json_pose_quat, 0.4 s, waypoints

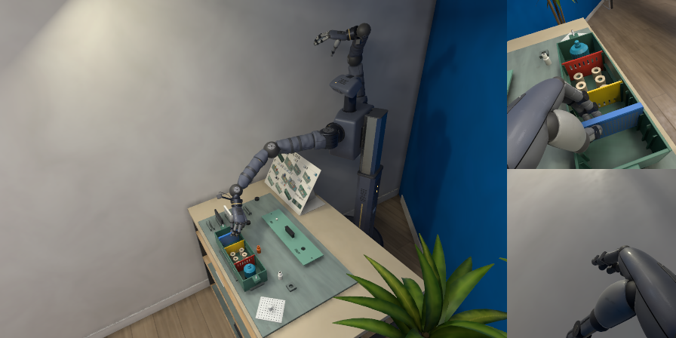R 222 9 826, 68 7 -73, 59 54 60, 96, tips 15 -12 123, 21 106 124, 4 106 125, -13 107 122, -28 104 102. L 272 883 93, 13 41 -90, 92 -39 -4, 4, tips 15 -37 123, 23 -56 125, 6 -56 124, -10 -43 56, -22 -42 51. Base. Camera -627 1666 1219, 56 -63 -53, -78 -62 -10
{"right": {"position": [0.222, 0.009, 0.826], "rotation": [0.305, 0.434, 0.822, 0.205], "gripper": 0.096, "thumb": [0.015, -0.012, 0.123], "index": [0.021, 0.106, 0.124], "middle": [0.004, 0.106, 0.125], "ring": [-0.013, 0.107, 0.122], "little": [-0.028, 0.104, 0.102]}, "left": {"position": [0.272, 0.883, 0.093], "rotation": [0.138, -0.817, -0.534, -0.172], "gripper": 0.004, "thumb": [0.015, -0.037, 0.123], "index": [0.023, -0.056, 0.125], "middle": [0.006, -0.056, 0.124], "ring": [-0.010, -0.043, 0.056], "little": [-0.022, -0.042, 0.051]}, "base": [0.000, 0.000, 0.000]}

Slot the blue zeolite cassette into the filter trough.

{"left": {"position": [0.272, 0.883, 0.077], "rotation": [0.134, -0.816, -0.534, -0.174], "gripper": 0.000, "thumb": [0.017, -0.062, 0.113], "index": [0.021, -0.043, 0.120], "middle": [0.005, -0.044, 0.119], "ring": [-0.010, -0.044, 0.056], "little": [-0.021, -0.041, 0.052]}}
